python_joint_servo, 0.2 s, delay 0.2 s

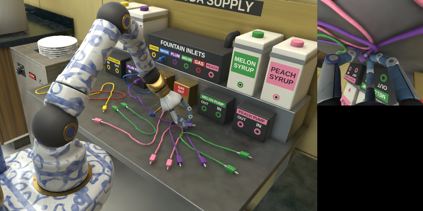R joints -13 43 0 102 -66 42 40, 602 -30 20, 33 -55 -77, 88 47 5, 20, tips 0 -36 146, 8 5 146, -8 5 147. Torso joints 476. Base. Camera -226 -591 648, 66 57 -49, 67 -74 4
arm.servo_j([-0.225, 0.750, 0.008, 1.782, -1.147, 0.740, 0.696])
arm.gripper.move(0.020)
arm.move_thumb(0.000, -0.036, 0.146)
arm.move_index(0.008, 0.005, 0.146)
arm.move_middle(-0.008, 0.005, 0.147)
torso.move(0.476)
base.move(0.000, 0.000, 0.000)

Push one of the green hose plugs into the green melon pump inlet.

arm.servo_j([-0.225, 0.749, 0.006, 1.788, -1.152, 0.734, 0.702])
arm.gripper.move(0.015)
arm.move_thumb(0.000, -0.031, 0.146)
arm.move_index(0.004, 0.003, 0.146)
arm.move_middle(-0.003, 0.002, 0.146)
